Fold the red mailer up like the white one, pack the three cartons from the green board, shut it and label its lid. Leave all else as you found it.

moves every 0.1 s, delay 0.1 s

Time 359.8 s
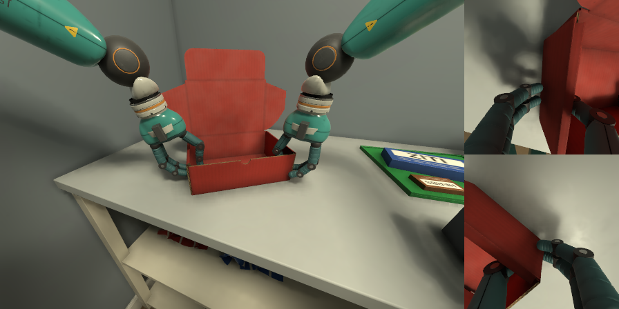C528 R538553331493600505584509446005t500482647i512501638m488506645e585452284 L473552332526595515593471522024t500535646i512494647m488493647e410459281 E500528

L499501501501500496500t500481495i500512494m500510494
L499502500501500495500t500469489i500519488m500518489
L499503500501500493500t500467486i500521487m500519488
L499503500502500492500t500474489i500517489
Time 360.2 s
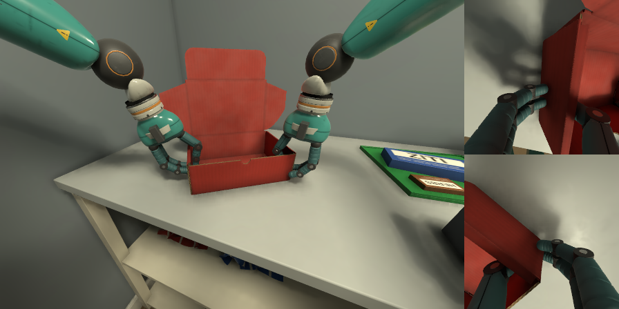C528 R538553331493600505584509446005t500482647i512501638m488506645e585452284 L473552332533593516591464522005t500524644i512502643m488501642e406461279 E500528

L499503500502500491500t500472487i500520488m500518490
L500502500502500493500t500471487i500520489
hold
Lt500470486
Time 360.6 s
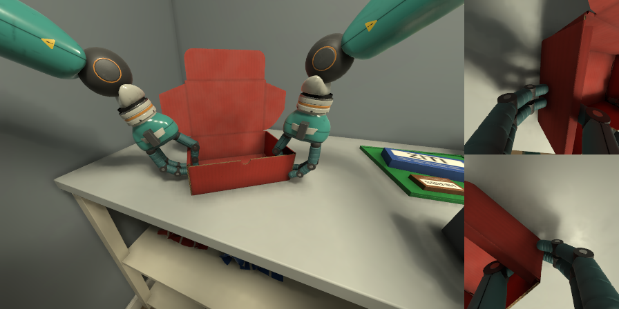C528 R538554331493600506584509446005t500482647i512501638m488506645e585452284 L473552332538591518589458521006t500525644i512502643m488501642e403463277 E500528

hold
hold
L500504500t500476490i500515492m500513494
L500506500t500480493i500512495m500510496
L499509500501500495500t500484494i500509496m500507497
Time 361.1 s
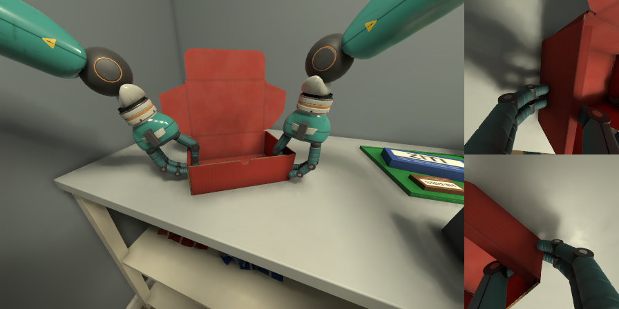C528 R538554331493600506584509446005t500482647i512501638m488506645e585453284 L473553332538591518589459521006t500525644i512503643m488502643e403463278 E500528

L499512500t500486495i500508497m500505498
L499514500t500487496i500506498m500504500
L499516500t500487497m500504500
L499517500t500487497i500505499m500503500
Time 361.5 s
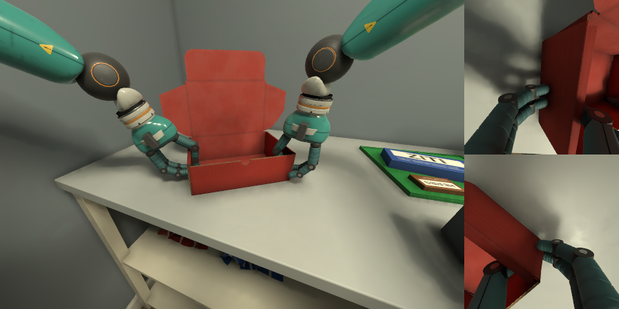C528 R538554331493600506584509446005t500482647i512501637m488506645e585453284 L473554332541589519587456520008t500527644i512503643m488502643e402464277 E500528

L499516499499500498500t500488498
L499516499i500505499
L499518499t500488498
L499518498m500503499
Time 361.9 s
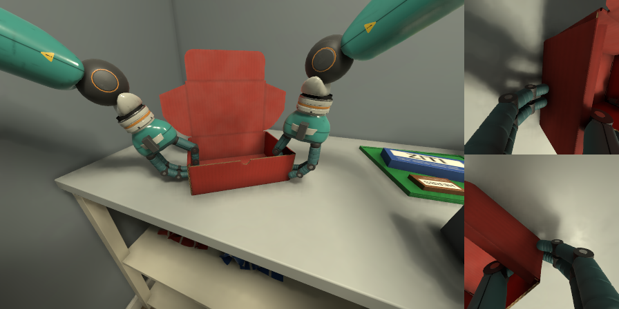C528 R538554331493600506584509446005t500481647i512501637m488506645e585453284 L473555333542588520587454520009t500528644i512502644m488501643e401467277 E500528

L499518498i500505498
Lt500488498
hold
hold
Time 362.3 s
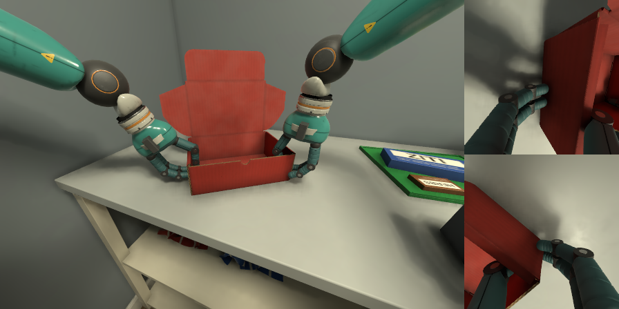C528 R538554331493600506584509446005t500481647i512501637m488506645e585453284 L473555333542588520587454520009t500529644i512502644m488501643e401467277 E500528

hold
Rt500504497m500499499
Rt500506495
Rt500509493
Rt500513493
Rt500517493
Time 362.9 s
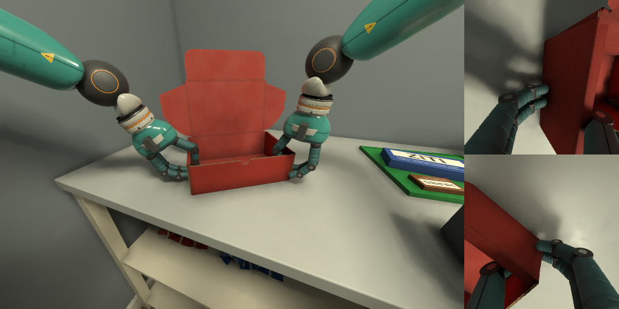C528 R538554331493600506584509446005t500480645i512500636m488505644e585453284 L472555333542588520587454520009t500529644i512502644m488501643e401466277 E500528

Rt500521493
hold
hold
hold
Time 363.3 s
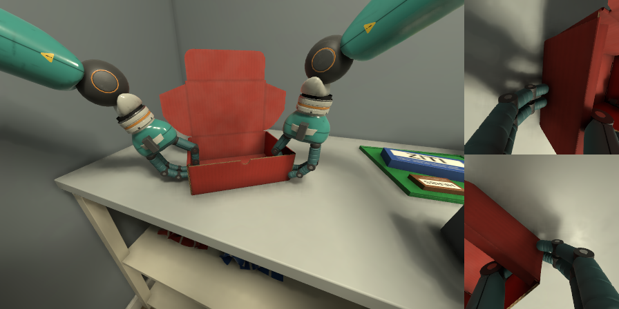C528 R538554331493600506584509446004t500483645i512502637m488505644e585453284 L473555333542588520587454520010t500529644i512502644m488501643e401466277 E500528

hold
L499518498
L499519498
L499520498
L499521498
hold
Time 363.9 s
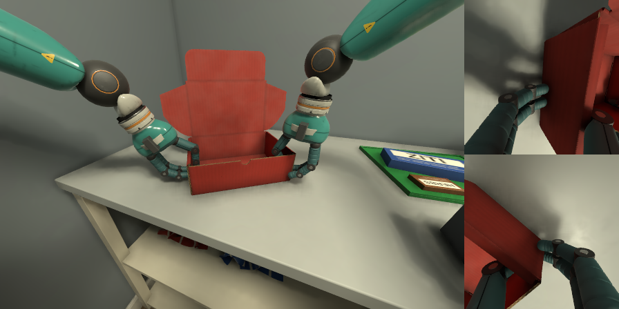C528 R538554331493600506584509446004t500483645i512502637m488505644e585453284 L473555333542588520587454520010t500529644i512503643m488501643e401467277 E500528

hold
Rt500494500i500499500
Rt500485499m500498500
Rt500482498m500497500
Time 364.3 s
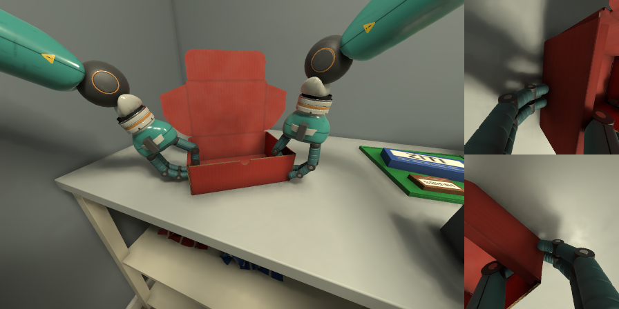C528 R538554331493600505584508446008t500478645i512501637m488505644e585453284 L473555333542588520587454520009t500529644i512503643m488501643e401467277 E500528

Rt500482498m500498500 L499520498
Rt500486498i500501500m500499500
Rt500497501m500501500 L500518498499500500500
Rt500503501
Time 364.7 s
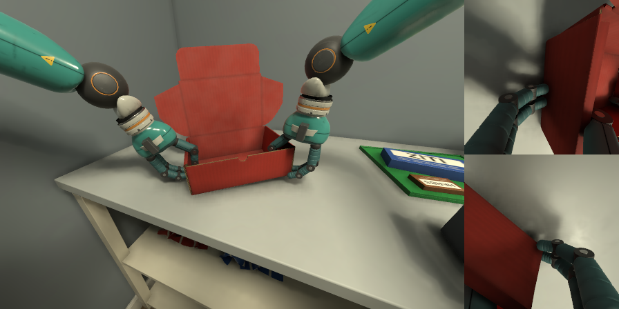C528 R538554331493600505584508446025t500461643i512501637m488503644e585453284 L472556333543588520586453520007t500527644i512503643m488502643e401467277 E500528

Rt500503501
hold
Rt500502500
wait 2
L500517498498500502500
L500516498498500504500
L500516498497501504500
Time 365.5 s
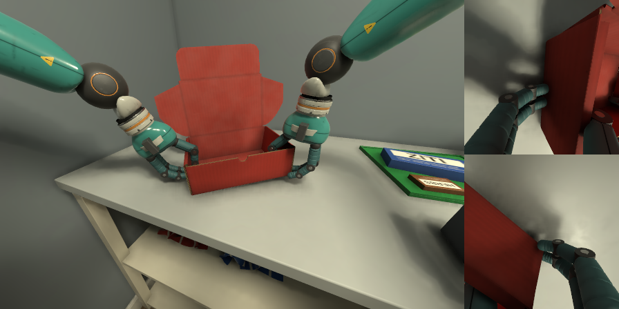C528 R538554331493600505584509446023t500463644i512502637m488504644e585453284 L472556333542589520587455520007t500527644i512503643m488502643e402466278 E500528

Rt500501500 L500515498497500504500
L500514498498500505500
Rt500500501 L500514498498500505500
hold
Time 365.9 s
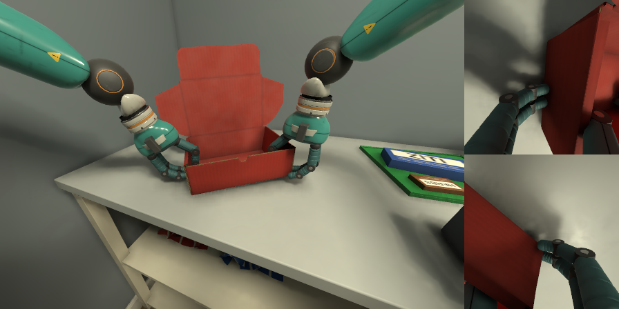C528 R538554331493600505584508446023t500463645i512502637m488504644e585453284 L472556333537591519589459521006t500526644i512504643m488503643e404465279 E500528

Lt500491498i500503500
hold
Rt500499500
L500513497498501502500t500487497i500505498m500504499
R500503501 L500512497498501506500t500477492i500512493m500511494
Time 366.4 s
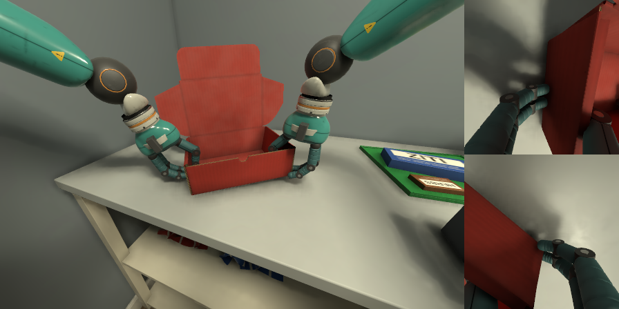C528 R538554331493600505584508446024t500462645i512502637m488504644e585453284 L472556333536591519589461521006t500526644i512504643m488503643e405464279 E500528

R500504501 L501511498497501510500t500469486i500518488m500517490e520494509
R500504501 L501509498497500512500t500469486
R500503501 L501508498498500512500t500469486i500518489
R500503501 L501507498498501512500m500516490
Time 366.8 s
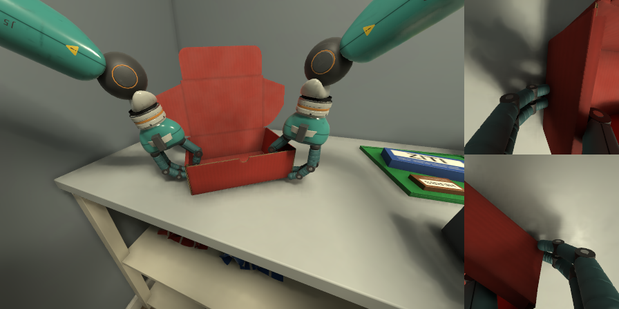C528 R538555331493600505584508446025t500461645i512502637m488504644e585453284 L472556333524596517594473521003t500525644i512505643m488504642e412460282 E500528

R500503501 L501506498497501513500
R500504500 L501506498497500513500
Rt500499500i500499500m500499499 L500505498498500513500
R500503500m500498499 L500505498498501513500t500471487i500520487m500517489
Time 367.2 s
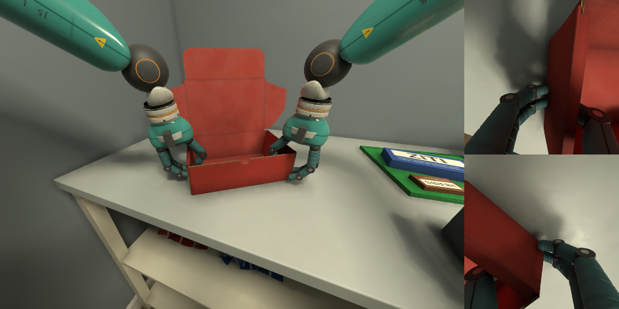C528 R538556331493600505584508446025t500461645i512503637m488505645e585454284 L473556333510598515597487521003t500524643i512504643m488504642e419458284 E500528

R500503500 L500505498498501512500
Rm500498499 L499505498498500508500
R499502500 Lt500472488i500522485m500518488
hold
